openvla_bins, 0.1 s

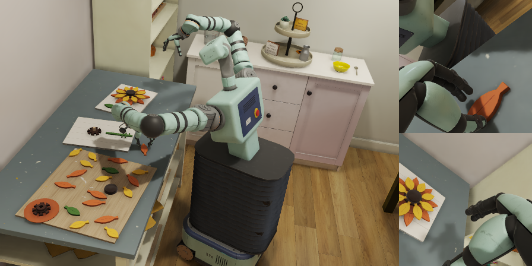R -142 -425 2171, -10 83 56, -86 -35 36, 81, tips 13 -10 103, 18 89 104, 3 90 105. L -256 53 1926, -7 82 56, -98 3 -17, 32, tips 13 -17 105, 18 -62 106, 3 -61 105. Base. Camera 1173, 10 -82 -56

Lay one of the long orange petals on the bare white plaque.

128 128 128 128 128 128 255 128 128 128 128 128 128 128 128 128 128 129 129 128 126 126 123 128 128 128 128 128 128 128 128 128 128 128 128
